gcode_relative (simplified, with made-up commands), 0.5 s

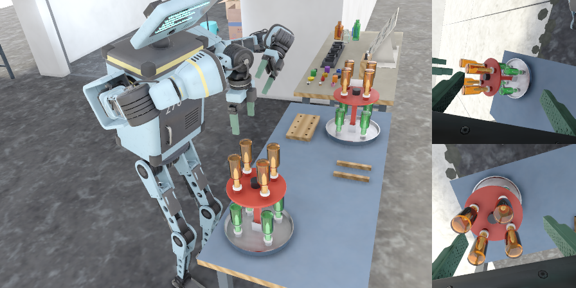R 464 -113 424, 1 1 -100, -17 99 1, 110. L 354 185 410, -1 -83 -56, -13 56 -82, 110. Base. Camera 1043 -931 995, -55 64 -54, 80 59 -11

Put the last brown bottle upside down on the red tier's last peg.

T1 G91 G1 X-0.5 Y0.3 Z37.3
